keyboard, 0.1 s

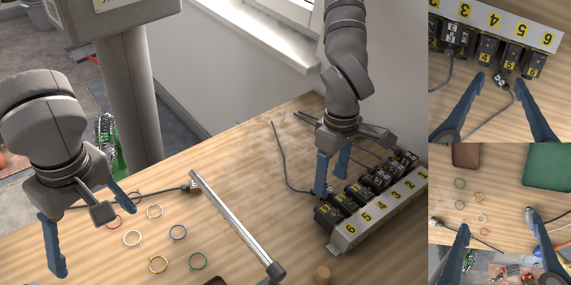R -190 489 290, 0 100 0, -60 0 -80, 124. L 261 607 495, 9 99 -10, -74 0 -67, 61. Camera 665, 0 70 71, 100 0 0

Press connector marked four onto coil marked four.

-
